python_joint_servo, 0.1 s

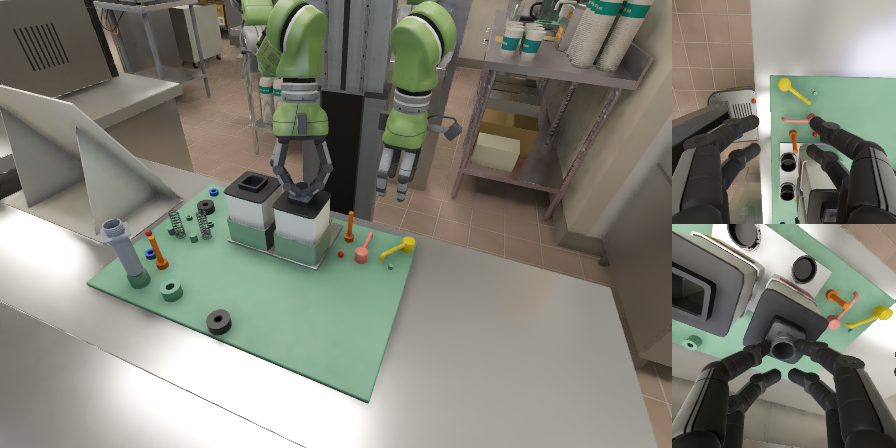R joints -35 -7 43 78 134 123 59, 475 58 1003, 25 10 -96, -39 92 -1, 23, tips 18 -20 147, 18 19 147, -18 12 145, -18 -11 145. L joints 4 -47 83 68 132 132 -60, 391 222 993, 0 0 -100, 99 -13 0, 55, tips 18 36 147, 18 -35 146, -18 -36 146, -18 35 146. Torso joints 848. Base. Camera 965 235 1353, -75 -17 -64, -25 97 4
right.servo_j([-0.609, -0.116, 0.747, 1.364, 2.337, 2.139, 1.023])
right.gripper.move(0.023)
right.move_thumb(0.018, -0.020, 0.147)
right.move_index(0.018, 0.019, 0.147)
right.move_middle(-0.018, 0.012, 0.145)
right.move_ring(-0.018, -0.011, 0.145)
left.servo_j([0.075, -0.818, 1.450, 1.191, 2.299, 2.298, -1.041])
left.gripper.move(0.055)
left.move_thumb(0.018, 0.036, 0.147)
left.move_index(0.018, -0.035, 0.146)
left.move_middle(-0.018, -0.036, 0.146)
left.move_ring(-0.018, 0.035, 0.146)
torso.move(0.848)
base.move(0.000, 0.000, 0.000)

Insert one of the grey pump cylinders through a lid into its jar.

right.servo_j([-0.609, -0.115, 0.745, 1.364, 2.338, 2.137, 1.024])
right.gripper.move(0.009)
right.move_thumb(0.018, -0.019, 0.146)
right.move_index(0.018, 0.017, 0.146)
right.move_middle(-0.018, 0.011, 0.144)
right.move_ring(-0.018, -0.010, 0.144)
